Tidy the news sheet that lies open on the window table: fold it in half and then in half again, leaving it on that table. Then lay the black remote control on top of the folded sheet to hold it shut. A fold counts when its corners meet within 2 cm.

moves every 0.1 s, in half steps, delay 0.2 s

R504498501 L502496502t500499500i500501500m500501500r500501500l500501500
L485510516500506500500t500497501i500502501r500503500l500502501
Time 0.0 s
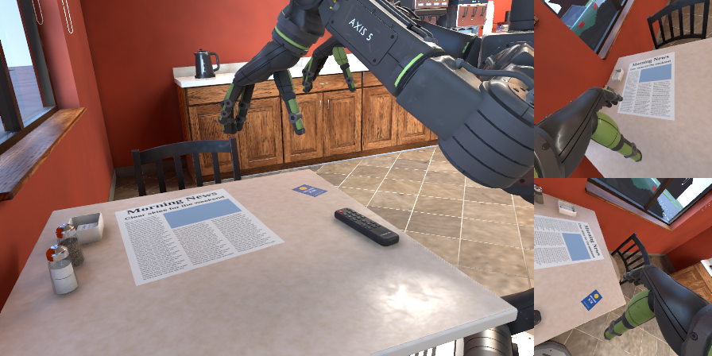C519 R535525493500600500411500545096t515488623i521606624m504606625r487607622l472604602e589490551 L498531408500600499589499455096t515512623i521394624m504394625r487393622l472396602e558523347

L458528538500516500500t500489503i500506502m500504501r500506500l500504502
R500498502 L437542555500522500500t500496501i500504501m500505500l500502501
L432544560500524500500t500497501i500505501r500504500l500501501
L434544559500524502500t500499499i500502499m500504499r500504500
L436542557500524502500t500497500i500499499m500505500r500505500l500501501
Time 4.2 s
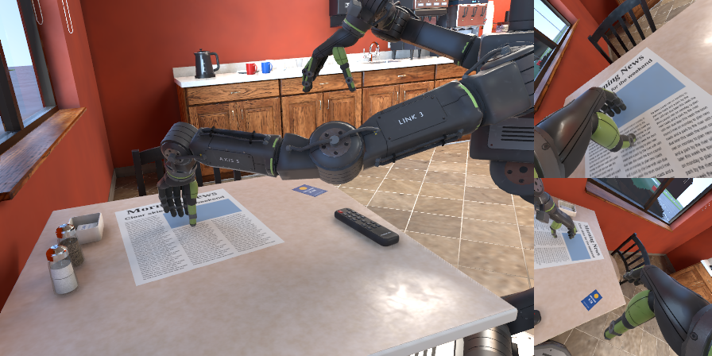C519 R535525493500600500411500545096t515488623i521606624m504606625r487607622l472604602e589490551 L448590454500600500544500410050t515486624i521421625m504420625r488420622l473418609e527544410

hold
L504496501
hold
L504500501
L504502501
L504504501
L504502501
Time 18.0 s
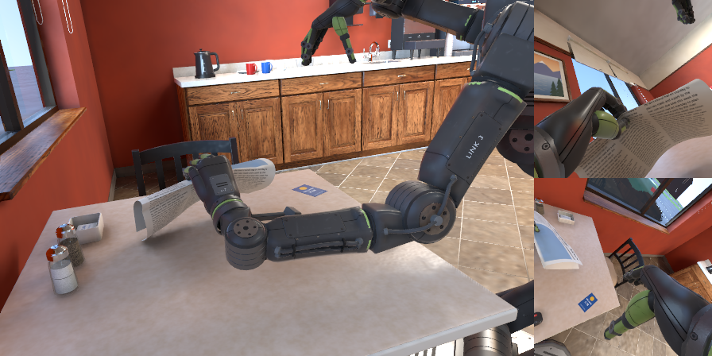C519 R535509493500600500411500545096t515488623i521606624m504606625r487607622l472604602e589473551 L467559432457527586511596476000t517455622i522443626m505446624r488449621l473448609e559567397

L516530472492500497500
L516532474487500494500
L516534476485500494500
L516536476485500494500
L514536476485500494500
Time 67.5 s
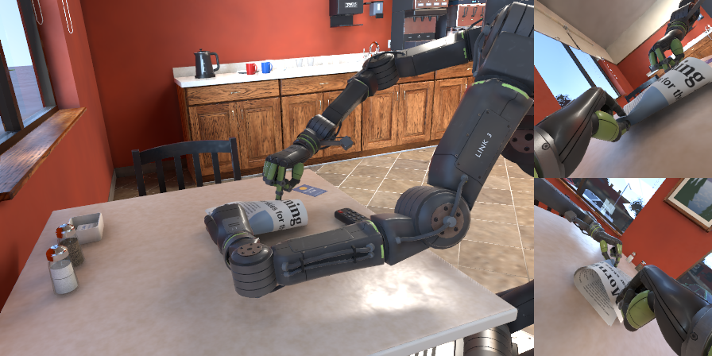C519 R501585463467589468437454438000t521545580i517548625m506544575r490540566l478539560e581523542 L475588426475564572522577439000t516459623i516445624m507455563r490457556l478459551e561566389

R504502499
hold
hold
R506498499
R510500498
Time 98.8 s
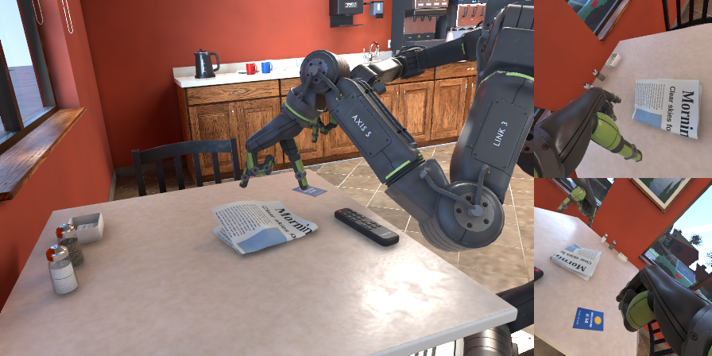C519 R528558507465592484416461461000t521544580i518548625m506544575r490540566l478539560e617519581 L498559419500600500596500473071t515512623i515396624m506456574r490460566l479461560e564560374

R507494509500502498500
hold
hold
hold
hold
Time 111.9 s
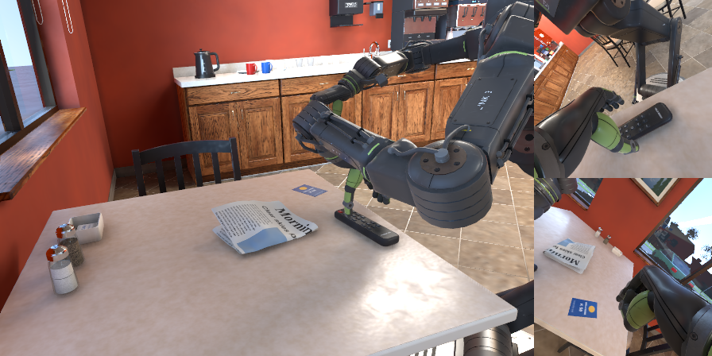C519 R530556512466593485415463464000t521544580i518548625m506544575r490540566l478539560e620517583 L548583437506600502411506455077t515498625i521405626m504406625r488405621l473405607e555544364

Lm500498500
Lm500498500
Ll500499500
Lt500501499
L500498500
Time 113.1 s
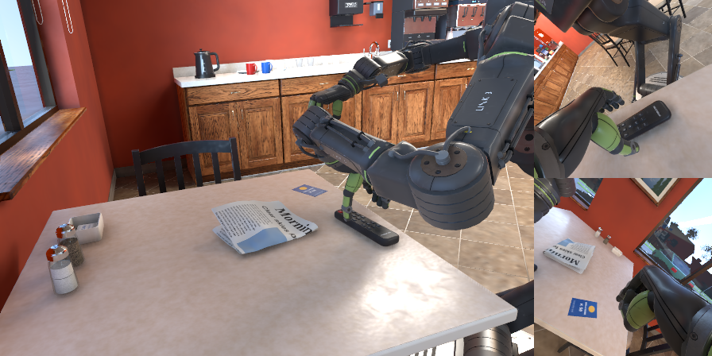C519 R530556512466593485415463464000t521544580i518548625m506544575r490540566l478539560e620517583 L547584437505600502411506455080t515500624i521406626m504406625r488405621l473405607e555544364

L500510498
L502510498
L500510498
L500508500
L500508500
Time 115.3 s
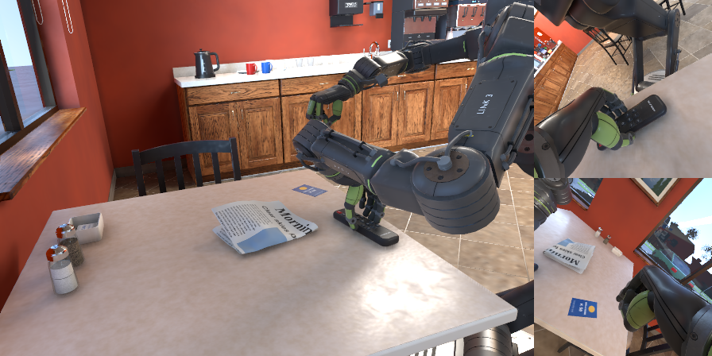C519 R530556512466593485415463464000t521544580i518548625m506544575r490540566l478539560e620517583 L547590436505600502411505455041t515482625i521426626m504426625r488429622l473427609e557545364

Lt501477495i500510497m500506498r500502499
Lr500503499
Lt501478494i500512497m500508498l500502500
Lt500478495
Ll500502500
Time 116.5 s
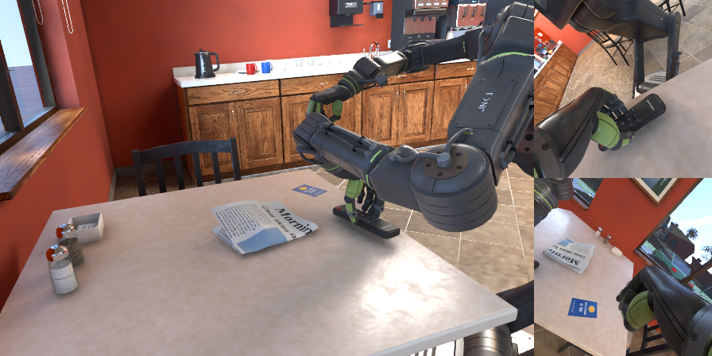C519 R530556511466593485415463464000t521544580i518548625m506544575r490540566l478539560e620517583 L547585436505600502411505455037t515480624i520427626m503428626r487431621l472432609e556544364

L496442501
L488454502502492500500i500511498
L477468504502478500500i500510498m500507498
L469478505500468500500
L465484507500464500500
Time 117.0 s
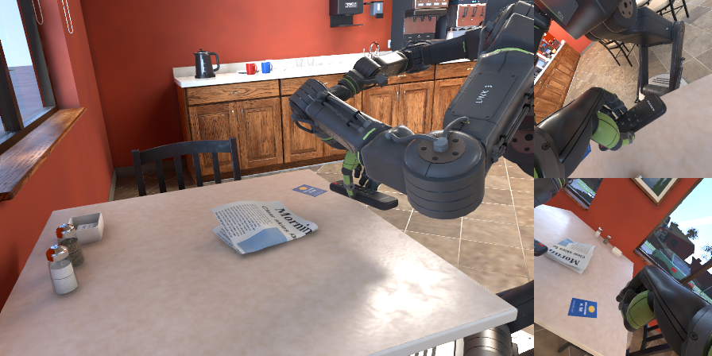C519 R530556512466593485415463464000t521544580i518548625m506544575r490540566l478539560e620517583 L544570437504600503414505449038t515480624i521428626m504428626r487432621l472432609e553539363

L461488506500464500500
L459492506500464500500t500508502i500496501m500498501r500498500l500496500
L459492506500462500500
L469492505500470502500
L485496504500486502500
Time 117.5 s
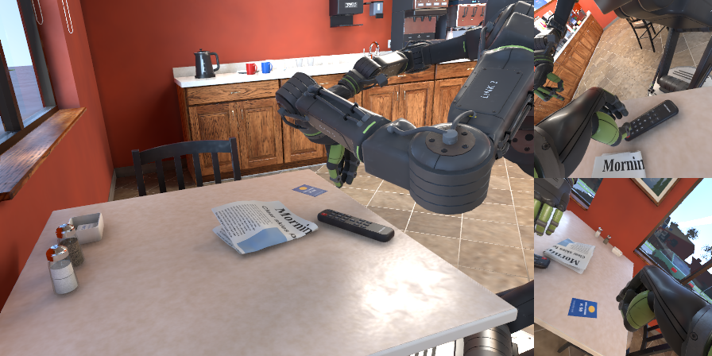C519 R530556511466593485415463464000t521544580i518548625m506544575r490540566l478539560e620517583 L534568438504600504433505426019t515468622i521434624m504433625r487431621l472430609e553537361

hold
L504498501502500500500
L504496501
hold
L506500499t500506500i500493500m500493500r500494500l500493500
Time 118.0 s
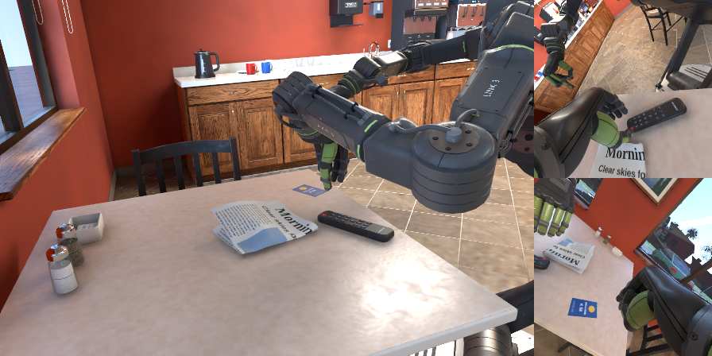C519 R530556511466593485415463464000t521544580i518548625m506544575r490540566l478539560e620517583 L531567439503600505441506419030t515476624i521431625m504431625r487430621l472428609e554536360

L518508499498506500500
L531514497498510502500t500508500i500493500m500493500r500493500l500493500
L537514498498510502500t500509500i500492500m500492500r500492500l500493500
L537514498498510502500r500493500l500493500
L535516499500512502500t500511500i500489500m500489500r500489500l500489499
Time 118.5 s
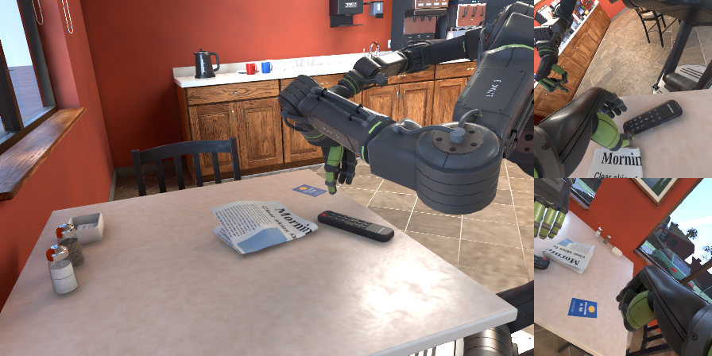C519 R530556511466593485415463464000t521544580i518548625m506544575r490540566l478539560e620517583 L535569438502600504438504422044t515483624i521424625m504424625r487423621l472421609e554536359

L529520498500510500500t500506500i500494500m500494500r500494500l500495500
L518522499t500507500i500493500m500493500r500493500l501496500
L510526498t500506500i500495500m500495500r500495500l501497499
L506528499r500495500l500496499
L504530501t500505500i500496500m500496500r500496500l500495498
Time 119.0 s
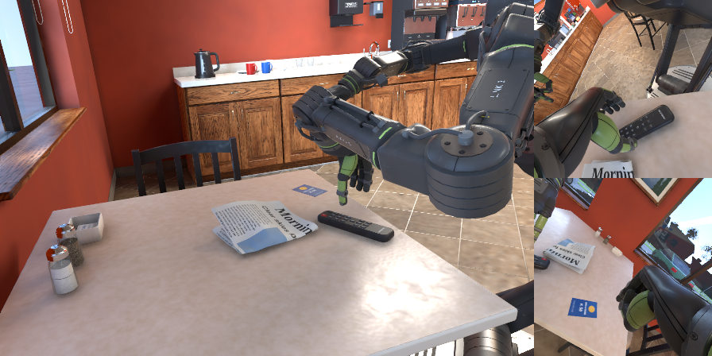C519 R530556512466593485415463464000t521544580i518548625m506544575r490540566l478539560e620517583 L542576438502600503432504427069t515495624i521411625m504411625r487410621l473410609e557537357

L502530500
L502526500l500498499
Lr500499500
L502502500
hold
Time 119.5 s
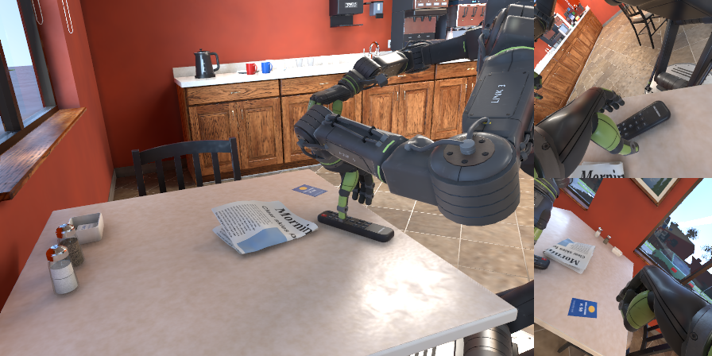C519 R530556511466593486415463464000t521544580i518548625m506544575r490540566l478539560e620517583 L542583438503600503432504427078t515500624i521407625m504407625r487407622l473405607e559539358

hold
L502498500
L502504500
L502508500
L502510500498502502500
L502510500
L502508502
L502508502
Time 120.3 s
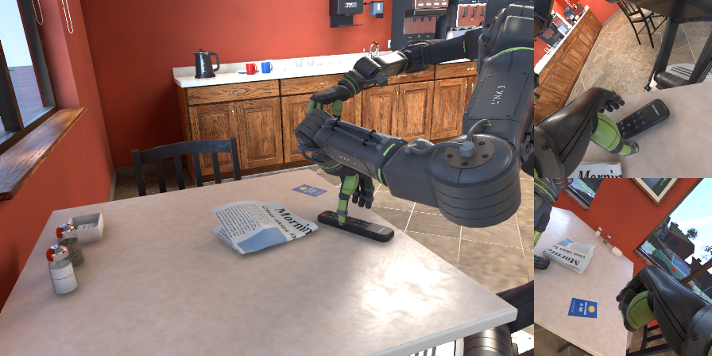C519 R530556511466593485415463464000t521544580i518548625m506544575r490540566l478539560e620517583 L542585438502600502432503427078t515500624i521407625m504407625r487406622l472405607e559540358

L502510500
L502510500
L502510500
L502510500
L500510500
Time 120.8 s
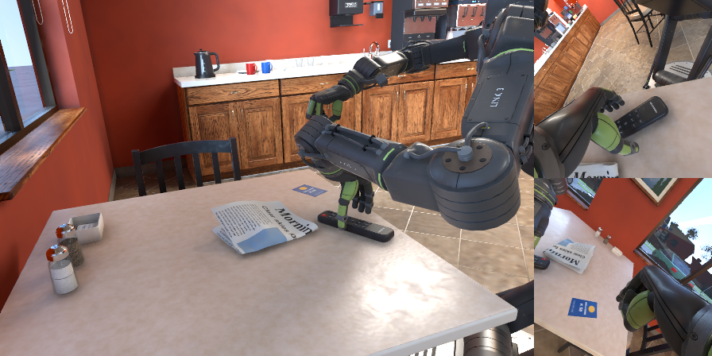C519 R530556511466593485415463464000t521544580i518548625m506544575r490540566l478539560e620517583 L542588438502600502432503427078t515500624i521407625m504407625r487406622l472405607e560541359

L500510500
L502508500
L502504500
L502500500
hold
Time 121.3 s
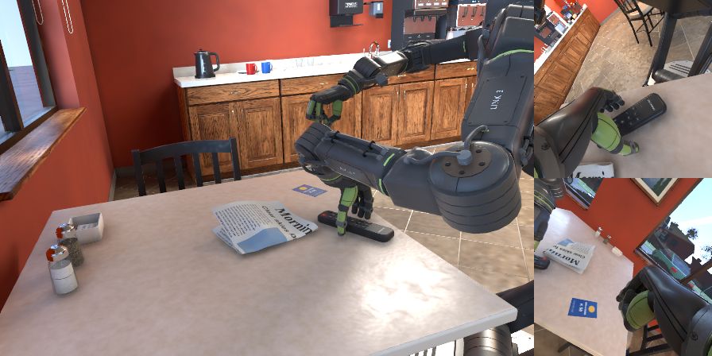C519 R530556511466593485415463464000t521544580i518548625m506544575r490540566l478539560e620517583 L542591438502600502432503427078t515500624i521407625m504407625r487406622l472405607e560542359

hold
Lt500496500i500504500m500503500r500504500l500506502
L502498500t500488500i500512500m500512500r500512500l500518502
Lt500488500i500512500r500512500
Lt500488500i500512500m500512500r500512500l500513500
Lt500489500i500512500m500512500r500512500l500506500
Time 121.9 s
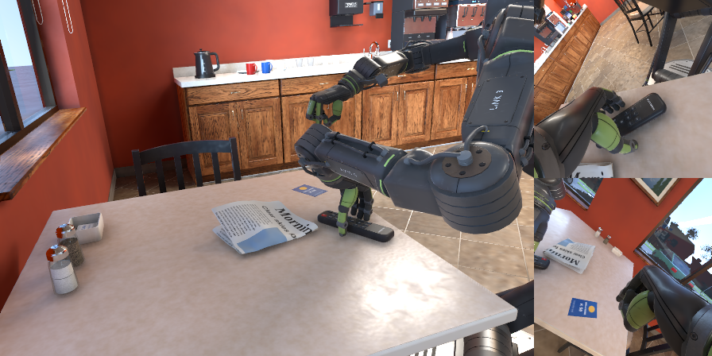C519 R530556511466593485415463464000t521544580i518548625m506544575r490540566l478539560e620517583 L542591438502600502432503427064t515494624i521415625m504414626r487414622l472417609e560543359

Lt500490500i500512500m500512500r500512500l500505500
Lt500490500i500505500m500507500r500507500l500505500
Lt501497499i500501499m500500499r500501500l500502500
Lt501484497i500506498m500502498r500501500l500501500
Lt502473493i500513497m500506497r500503499
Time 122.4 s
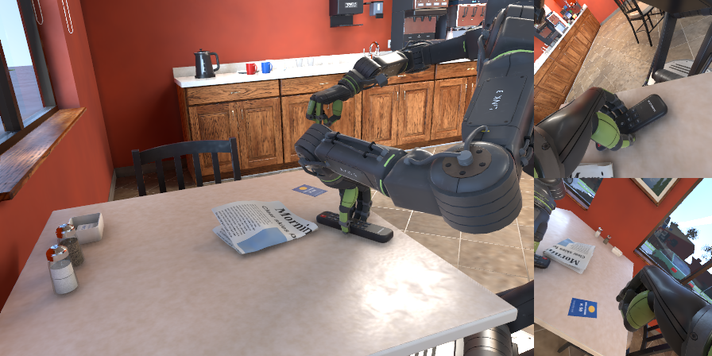C519 R530556512466593485415463464000t521544580i518548625m506544575r490540566l478539560e620517583 L542591438502600502432503427043t515484625i521426626m504426626r487427622l472429609e560543359

Lt502469492i499516497m500508498r501504499
Lt502469491i499518496m501511497r501505499l500501500
Li499519496l500502500
Lt501470491
hold
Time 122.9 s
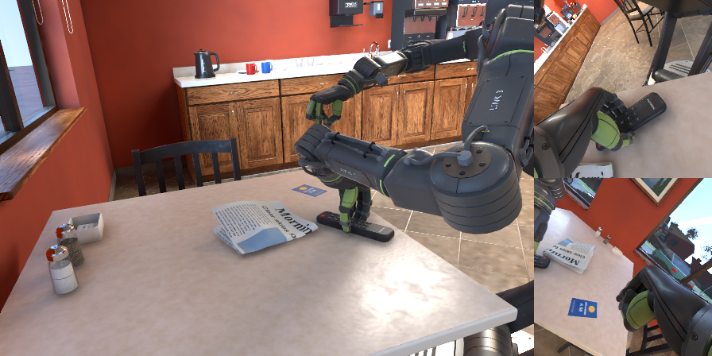C519 R530556511466593485415463464000t521544580i518548625m506544575r490540566l478539560e620517583 L542591438502600502432503427040t516481624i521426625m504426625r488428622l472430609e560543359

hold
L502488500
L502476500
L502466500
L502460500
L502452500t500469491
L502442502
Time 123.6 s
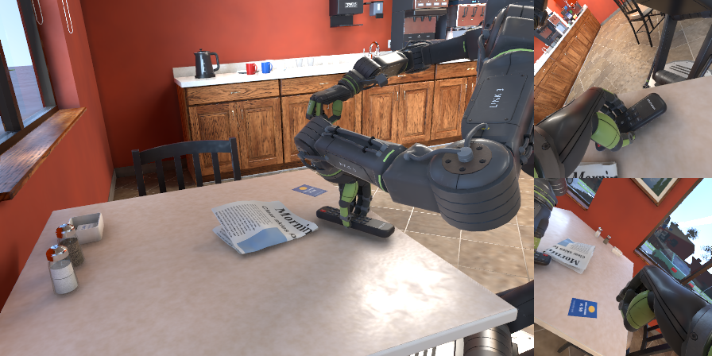C519 R530556511466593485415463464000t521544580i518548625m506544575r490540566l478539560e620517583 L542586438502600502432503427040t516482624i521427626m504427625r488428622l472431609e559540358

L500438502
L494440501
L481454505500486500500
L469470507500472500500
L458482508500464500500
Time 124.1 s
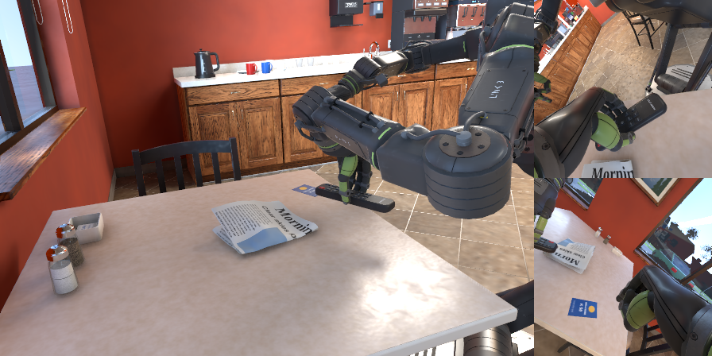C519 R530556511466593486415463464000t521544580i518548625m506544575r490540566l478539560e620517583 L540572438502600502432503426040t516482624i521427626m504427625r488428622l472431609e556536358

L452488507500462500500
L450492508502462500500t499469491m500510498
L450492508502462500500
L450492508500462500500
L450492508500462502500
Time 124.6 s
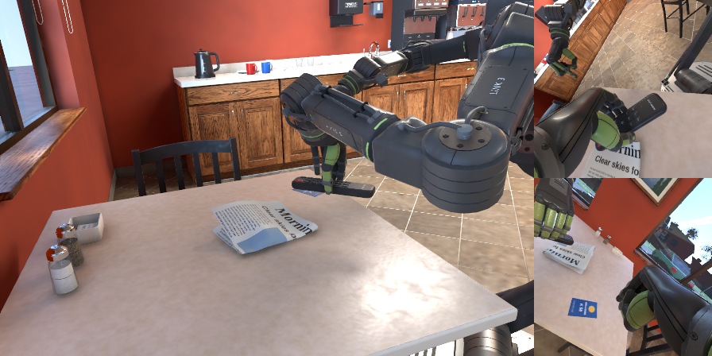C519 R530556511466593486415463464000t521544580i518548625m506544575r490540566l478539560e620517583 L528569440501600503461503408040t515481624i521427626m504426625r488427622l472431609e555535358

L450492508500462502500
L452492509500462502500
L452492511500462500500
L450492510502462500500
L450492508502462502500
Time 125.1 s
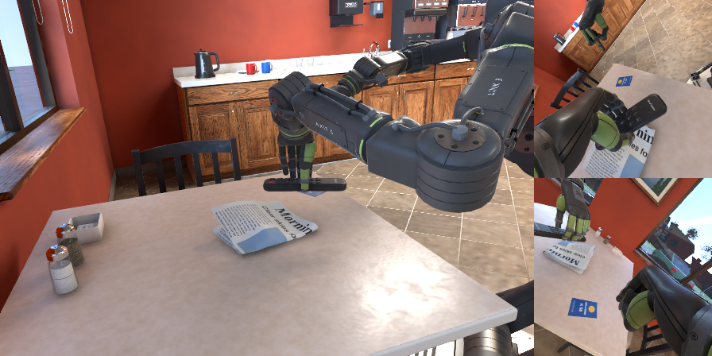C519 R530556511466593486415463464000t521544580i518548625m506544575r490540566l478539560e620517583 L515567442500600503492503400040t515481624i521427626m504426626r488427622l472431609e554535359

L450492508500462502500
L452492509500464502500
L452492511500464502500
L452492509500462500500
L452492509500462500500
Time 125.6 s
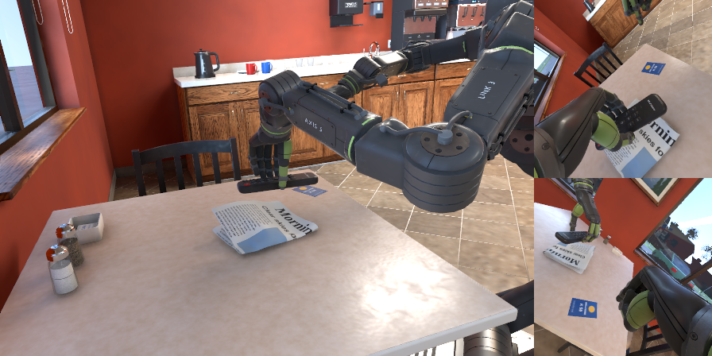C519 R530556511466593486415463464000t521544580i518548625m506544575r490540566l478539560e620517583 L499566445499600503530503405040t515481624i521427626m504426626r488427622l472431609e550537364

L469494505500476502500
L489494504500490502500
hold
hold
hold
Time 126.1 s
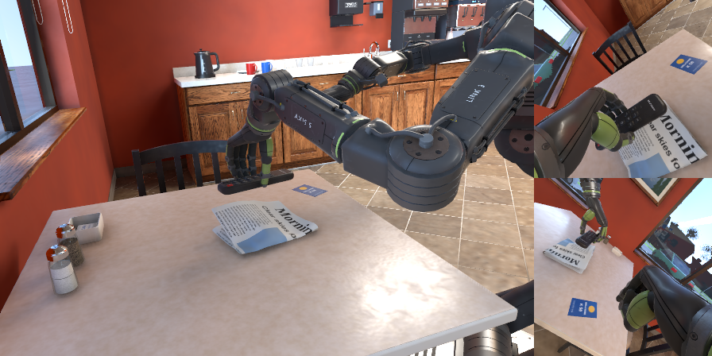C519 R530556511466593486415463464000t521544580i518548625m506544575r490540566l478539560e620517583 L491565446498600503550503414040t515481624i521427626m504426626r488427622l472431609e548538368

hold
L502522502
L499548504
L499558506
L499552506
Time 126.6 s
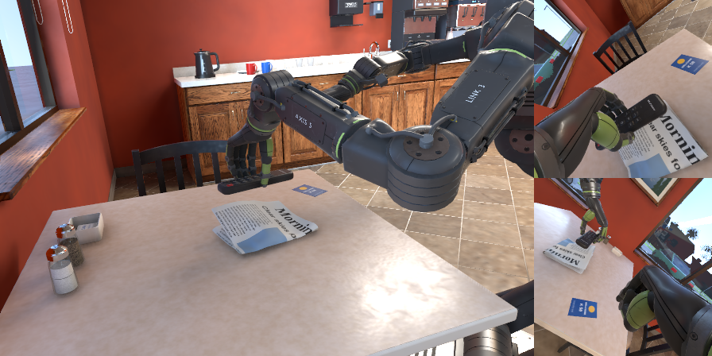C519 R530556512466593485415463464000t521544580i518548625m506544575r490540566l478539560e621517583 L491569446498600502550503414040t515481624i521427626m504426626r488427622l472431609e549540368

L499544504
L501536506
L501530506
L499528504
L499522504
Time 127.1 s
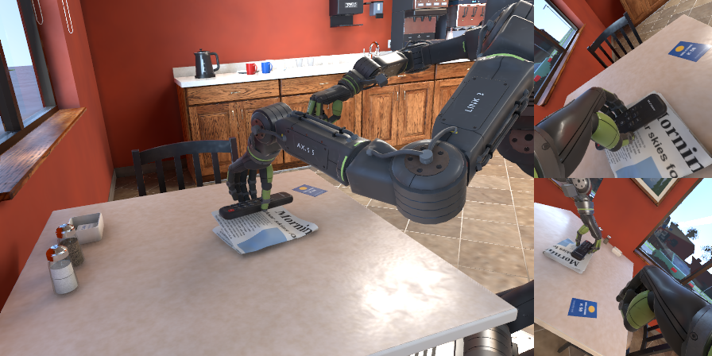C519 R530556511466593486415463464000t521544580i518548625m506544575r490540566l478539560e620517583 L490581448498600503550503414040t515481624i521427626m504426626r488427622l472431609e551544369

L501518504
L502514502
L502512502500500500500
L502506502
hold
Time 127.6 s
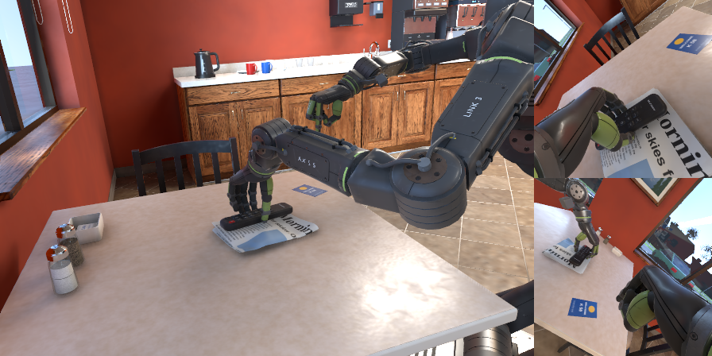C519 R530556511466593485415463464000t521544580i518548625m506544575r490540566l478539560e620517583 L489588449498600503550503414040t515481624i521427626m504426626r488427622l472431609e552547371

hold
L502496500
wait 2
L502502500
L502506500
L502510500
L502508500
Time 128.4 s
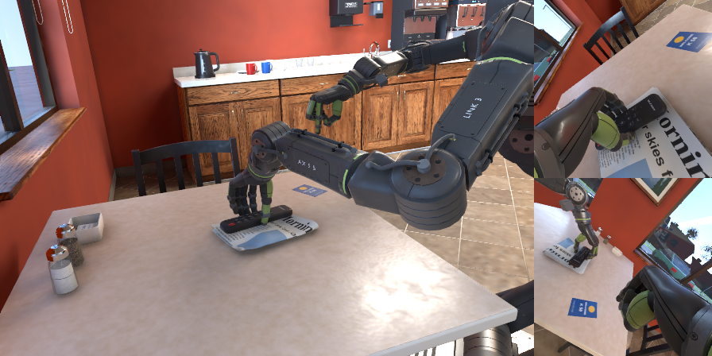C519 R530556511466593485415463464000t521544580i518548625m506544575r490540566l478539560e620517583 L489589449498600503550503414040t515481624i521427626m504426626r488427622l472431609e552548371

L502508500
L502510500
L502496500
hold
hold
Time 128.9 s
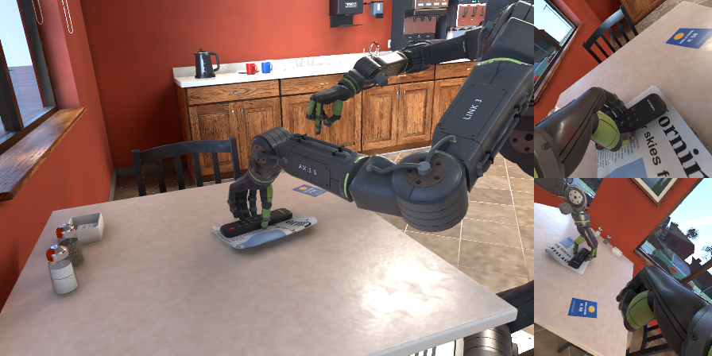C519 R530556511466593486415463464000t521544580i518548625m506544575r490540566l478539560e620517583 L489591449498600503550504414040t514482624i521427626m504426626r488427622l472431609e552548372

hold
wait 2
Lt500474493i500516496m500509497r500504499
Lt500489498i500507499m500504499r500502500
L502488500t500501500i500499500m500499500r500499500l500499500
L504476501
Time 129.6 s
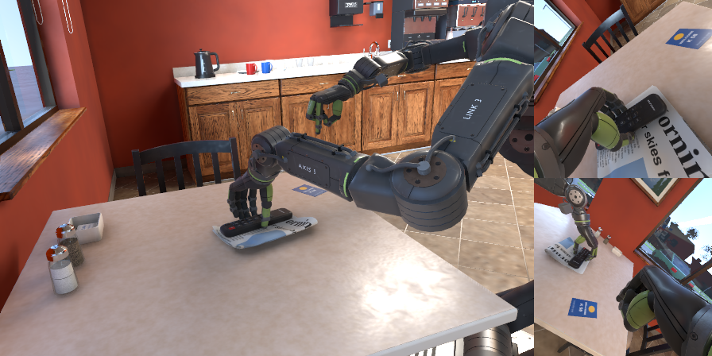C519 R530556511466593485415463464000t521544580i518548625m506544575r490540566l478539560e620517583 L489591449498600503550503414040t514482624i521427626m504426626r487427622l472431609e552548372

L502466500t500502500i500497500m500497500r500497500l500496500
L502462500l500497500
L502456500t500507500i500492500m500492500r500491500l500486500
L502446498t500505500i500494500m500494500r500493500l500488500
L503440492t500511500i500488500m500488500r500487500l501486500
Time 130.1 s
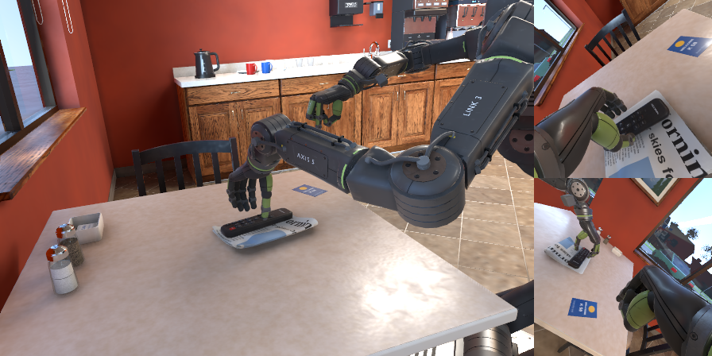C519 R530556511466593485415463464000t521544580i518548625m506544575r490540566l478539560e620517583 L489583449498600503550503414048t514486624i521423626m504422626r487423622l472425609e551545371

L502438484t501503500i500496499m500496499r500495500l501494500
L502440462500496500500t501507500i500492499m500493499r500492499l500493499
L503442440502490498500i500495500m500496500l500495498
L506444426502488498500t500505500m500495500r500495500
L505446418500488500500t500504500i500496500m500496500r500496500l500496499
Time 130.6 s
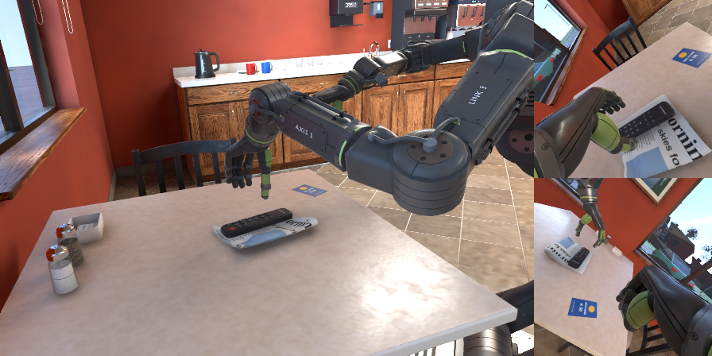C519 R530556512466593485415463464000t521544580i518548625m506544575r490540566l478539560e621517583 L489567441498600503553504415070t515495624i521410625m504411625r487410621l472409609e551537364

L503446413500488500500i500498500l500499500
L505448416500488500500t500503500i500497500m501497500r500498500l500498499
L504452424500490500500
L504456434498492500500e532446465
L504464448498492500500e523482481
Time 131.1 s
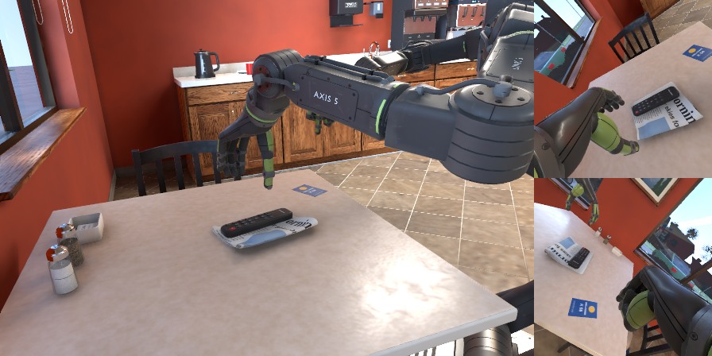C519 R530556511466593485415463464000t521544580i518548625m506544575r490540566l478539560e621517583 L490555421498600503561504421079t515500624i521406625m504406625r487406622l473407608e558524351

L504480472
L503492492
hold
hold
Rt500500501i499502501
Rt499499513i499513503m500501506r500500502
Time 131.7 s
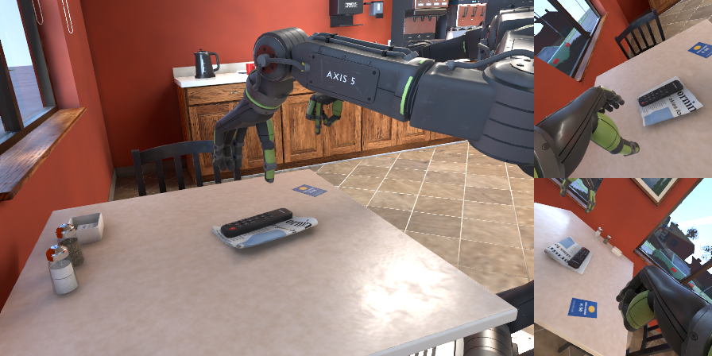C519 R530556512466593486415463464000t521544580i518548625m506544575r490540566l478539560e621517583 L490550412498600503565503424080t515501624i521405625m504406625r487406622l473408608e563517346

Rt497486535i499532505m499507527r499499518l501497510
Rt495459542i502544502m498532546r498520547l499506534
Rt495447529i503542498m498556542r497555552l496536548
Rt497456510i502526497m499556523r498561536l492563533
Rt499480499i502514497r499545510l496557510
Rt500493499i502512497r500520499
